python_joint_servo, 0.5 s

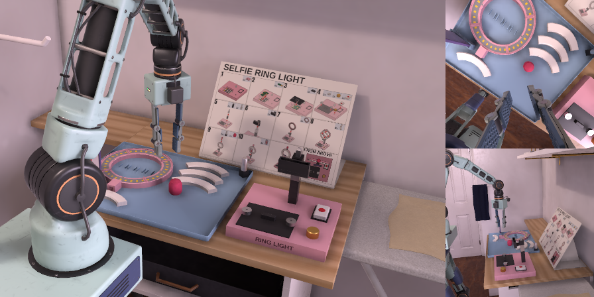R joints 28 17 39 114 -13 53 -38, 446 38 173, 0 0 -100, 83 -57 0, 37. Torso joints 437. Base. Camera -559 -526 754, 82 34 -45, 41 -91 5
arm.servo_j([0.496, 0.293, 0.680, 1.988, -0.232, 0.932, -0.668])
arm.gripper.move(0.037)
torso.move(0.437)
base.move(0.000, 0.000, 0.000)

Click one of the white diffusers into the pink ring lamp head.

arm.servo_j([0.318, 0.347, 0.787, 2.085, -0.333, 0.832, -0.620])
